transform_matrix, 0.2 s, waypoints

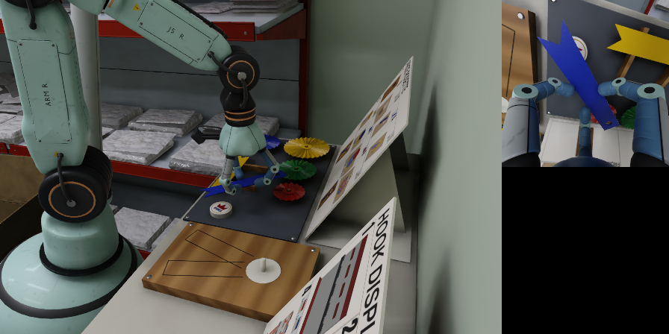R 285 56 56, 1 1 -100, 60 80 1, 38, tips 0 -26 132, 25 15 133, -24 13 132. Camera 319 -653 498, -2 87 -49, 100 0 -5
matrix: -0.798 0.603 0.008 0.285 0.603 0.798 0.009 0.056 -0.001 0.012 -1.000 0.056; gripper: 0.038; thumb: 0.000 -0.026 0.132; index: 0.025 0.015 0.133; middle: -0.024 0.013 0.132

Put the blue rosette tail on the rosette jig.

matrix: -0.612 0.791 0.007 0.275 0.791 0.612 -0.002 0.003 -0.006 0.004 -1.000 0.056; gripper: 0.035; thumb: 0.000 -0.024 0.132; index: 0.022 0.013 0.132; middle: -0.023 0.013 0.131
